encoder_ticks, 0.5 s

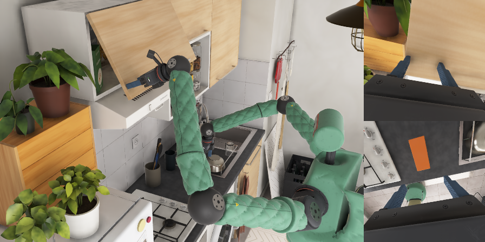R joints 105 42 -118 92 101 -72 36, 851 -265 266, 0 0 -100, 18 -98 0, 95. L joints 146 60 -94 93 77 -83 39, 718 491 1028, 90 16 -41, 18 -98 0, 70. Torso joints 887. Camera -253 1513 1524, 53 -73 -43, -81 -59 0
3247,2530,708,3100,3194,1226,2454,95,3706,2732,978,3102,2921,1105,2491,70,887

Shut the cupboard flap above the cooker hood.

3246,2528,708,3096,3195,1226,2452,95,3630,2692,952,3006,2894,1201,2462,70,887
